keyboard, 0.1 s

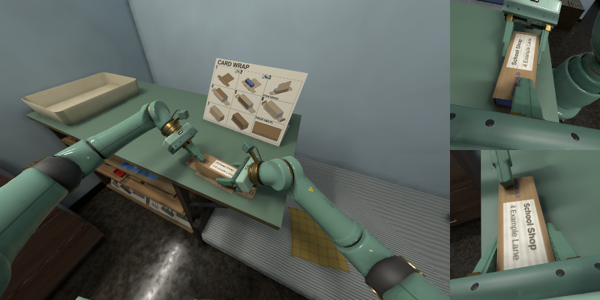R 1 425 316, -70 57 42, 52 0 86, 62. L -84 386 354, 70 58 -42, -52 0 -86, 0. Base. Camera 456, 0 70 71, 100 0 0

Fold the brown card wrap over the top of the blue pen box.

R> w1 x3 L> f2
